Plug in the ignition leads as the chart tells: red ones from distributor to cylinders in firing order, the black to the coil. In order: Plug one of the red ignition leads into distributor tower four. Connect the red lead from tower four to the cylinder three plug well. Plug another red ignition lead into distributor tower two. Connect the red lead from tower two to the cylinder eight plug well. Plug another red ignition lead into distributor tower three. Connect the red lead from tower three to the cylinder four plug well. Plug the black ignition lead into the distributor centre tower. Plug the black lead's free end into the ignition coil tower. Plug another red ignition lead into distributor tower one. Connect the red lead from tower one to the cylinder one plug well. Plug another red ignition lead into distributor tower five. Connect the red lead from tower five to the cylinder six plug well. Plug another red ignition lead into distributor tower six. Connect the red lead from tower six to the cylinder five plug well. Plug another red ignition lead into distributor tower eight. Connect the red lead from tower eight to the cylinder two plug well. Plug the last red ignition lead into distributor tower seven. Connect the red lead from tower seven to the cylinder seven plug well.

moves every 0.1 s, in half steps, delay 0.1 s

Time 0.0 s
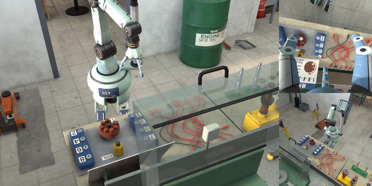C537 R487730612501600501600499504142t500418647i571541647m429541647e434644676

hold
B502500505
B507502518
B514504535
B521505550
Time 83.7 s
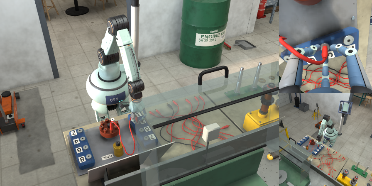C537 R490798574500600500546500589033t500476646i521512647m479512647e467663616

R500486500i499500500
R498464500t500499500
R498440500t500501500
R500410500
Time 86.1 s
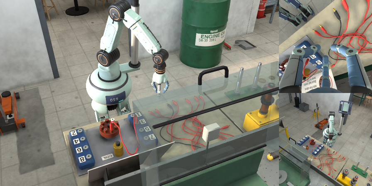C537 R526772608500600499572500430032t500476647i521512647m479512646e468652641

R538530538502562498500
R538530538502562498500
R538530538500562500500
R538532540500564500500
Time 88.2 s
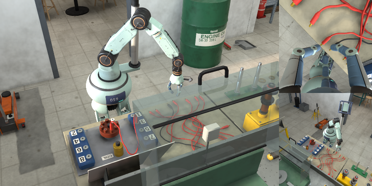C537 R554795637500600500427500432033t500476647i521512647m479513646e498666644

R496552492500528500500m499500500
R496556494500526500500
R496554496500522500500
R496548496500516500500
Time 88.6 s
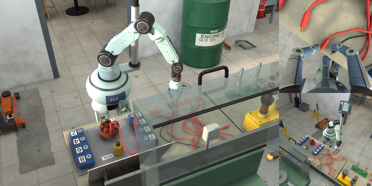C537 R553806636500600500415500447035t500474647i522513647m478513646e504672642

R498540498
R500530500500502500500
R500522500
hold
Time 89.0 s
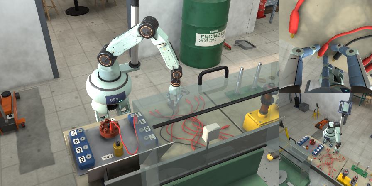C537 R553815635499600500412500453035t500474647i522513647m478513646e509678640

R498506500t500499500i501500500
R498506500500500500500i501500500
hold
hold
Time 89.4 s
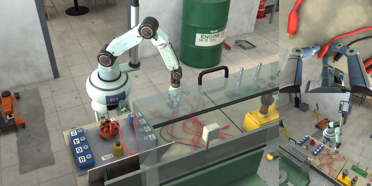C537 R553816635500600500411500454035t500474646i522513646m478513646e509678640

R500506500t500504500i497498500m503498500
hold
Rt500504500
Rt500504500i497498500m503498500
Rt500504500i497498500m503499500
Ri497498501m503499501
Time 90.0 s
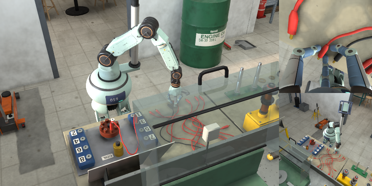C537 R553816635501600500411501454028t500478646i519511646m481511646e509678640

Rt500504501i497498501m503499501
Rt500502500i496498500m503498500
Rt500499500i496498500m500501500
Ri495497500
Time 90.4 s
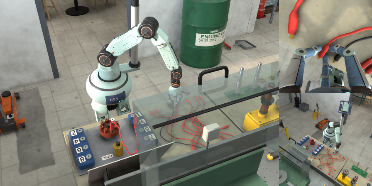C537 R553816635500600500411500454022t500480647i516509647m483510647e509678640

Rt500507498i493496497m507496497
Rt500518492i482490489m519489489
Rt500527486i473485480m529483480
Rt500527484i473482477m526484480
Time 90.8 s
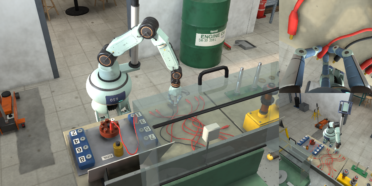C537 R553816635501600500411501454014t500482646i510508645m489508644e509678640

Ri477481480m519485485
Rt500526485i483481484m514485489
Ri480484482m513485489
Ri480483482
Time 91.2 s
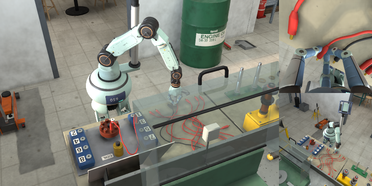C537 R553816635501600500411501454008t500482646i505508642m495507641e509678640

hold
Ri481483482m513484489
hold
Ri482482483m513483489
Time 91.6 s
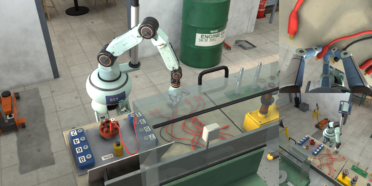C537 R553816635501600500411501454008t500482646i504508642m493506642e509678640

R498486498
R498458492498498500500i484481483m514482487
R505424470494494498500
R507402442492488496500
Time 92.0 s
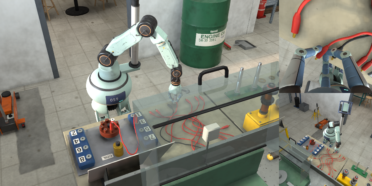C537 R553810634501600499412500452008t500481646i502507641m492505643e507676640

R510398421490484494500t500527484i486482484m514483487
R512404409486482493500
R514412405486480493500i486481484m513483488
R514414403486480491500
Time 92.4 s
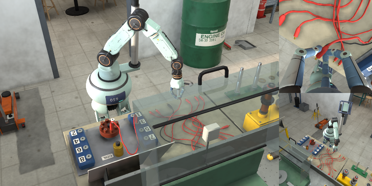C537 R556788616507599491419500442008t500481647i502506641m492505643e494665639

R513412401486480491500m512483489
R511414401488480491500
R511416401487480489500
R513414401487480489500t500528483i487481485m511483490
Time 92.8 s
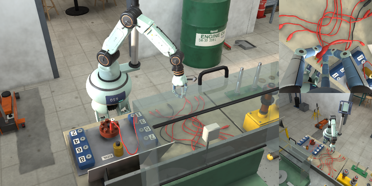C537 R559769594517597484429500430008t500481647i502506641m492505643e484660636

R512412403487480489500
R512414405487480487500
R510408411487480485500i488481485m510483490
R508400418485478481500
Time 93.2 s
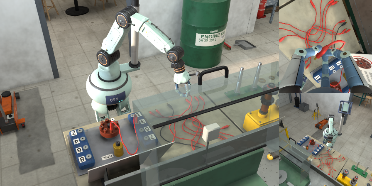C537 R562749572529593479440500420008t500481647i502506641m491504643e479658633

R507394432485478477500
R503386444483476473500i489480486m509483491
R502378458483474469500
R501378470484474467500
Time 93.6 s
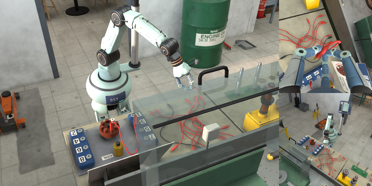C537 R564725558550583476456500410008t500480647i502506641m491504643e472656632

R499374474484474465500
R499374476486474463500t500529482i491480486m508484491
R501376476490474462500
R501376474492474462500
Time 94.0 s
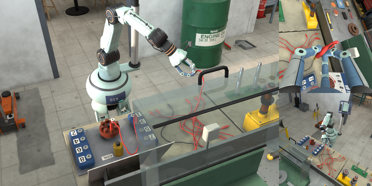C537 R564696552574564480474500403008t500480647i501506641m491504643e464653633

R501384474492476462500
R503394478494478466500t500530482i492479487m508485493
R503414484497482472500
R501438488499486478500
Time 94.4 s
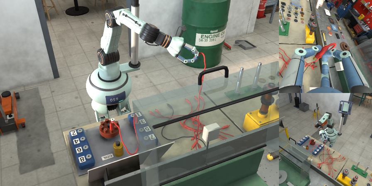C537 R565671548590542492491500400008t500480647i501505640m490503643e464656627

R500464492499492486500i494478487
hold
hold
hold
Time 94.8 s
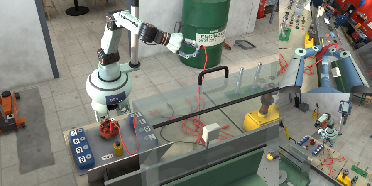C537 R565664546594534497497500400008t500480647i501505640m490503643e464658623

R500500500
hold
Rt500531481i495478488
hold
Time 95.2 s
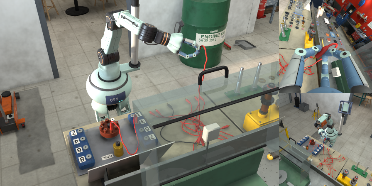C537 R565664546594534497496500400008t500480647i501505640m490503643e464658623

hold
hold
hold
hold
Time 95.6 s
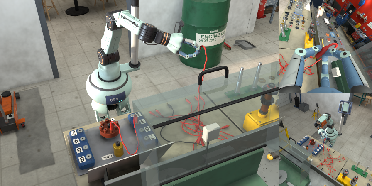C537 R565664546594534497496500400008t500480647i501505640m490503643e464658623

hold
Ri495478489
hold
hold
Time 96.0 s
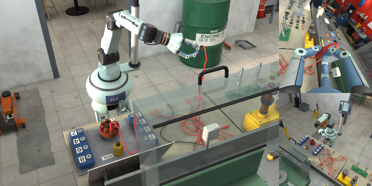C537 R565664546594534497496500400008t500480647i501505640m490503643e464658623

hold
R483498519500498500500
R462500540500494502500
R437510561498492504500t500531480i496478489
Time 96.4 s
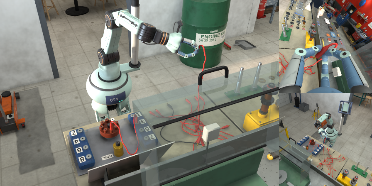C537 R563664549594534498498500400008t500480647i501505640m490503643e463657625

R423528572500490504500
R425556566500488506500
R438582551500488506500
R455602530500490506500
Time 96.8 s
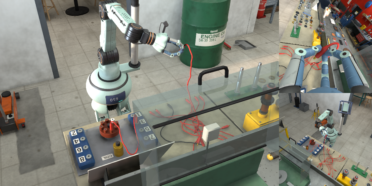C537 R547673563593537504505500400008t500480647i501505640m490503643e454649639

R467614514500492506500i497479490m509485492
R468620505500492504500
R462616502500492504500
R450612498500492506500
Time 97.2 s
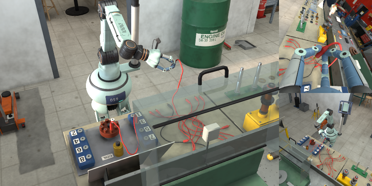C537 R539698567592539509510500401008t500480647i501505641m490503643e452649640

R438604497500492506500
R424592498500490506500
R410582498498490506500
R402570497498492506500
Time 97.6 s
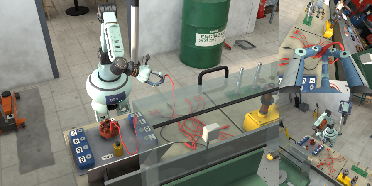C537 R524720566589542515517500401008t500480647i501505641m490503643e452651632

R396564497500492506500
R394560495500490506500
R394558495498490506500
R392560495500492506500
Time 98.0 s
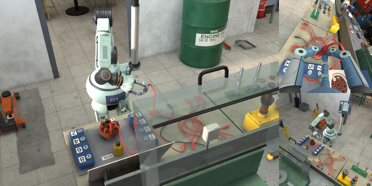C537 R501734565587545520523499403008t500480647i501505641m490503643e447654624

R394562497500492506500t499532479i498479491
R400566497500492504500
R404572494500492500500
R412586496502494494500
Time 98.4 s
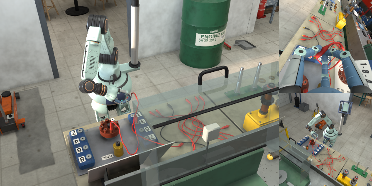C537 R478748565585547525528500404008t500480647i501505641m490503643e439660614

R424596498505496488500
R444596499505498484500
R462594500505500484500
R480578499505500488500
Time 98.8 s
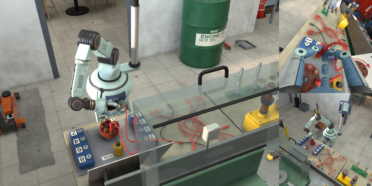C537 R463769564589537528530500405008t500480647i502505641m491503643e428675599

R492556500504500492500
R500530502
hold
R500500500500500500500
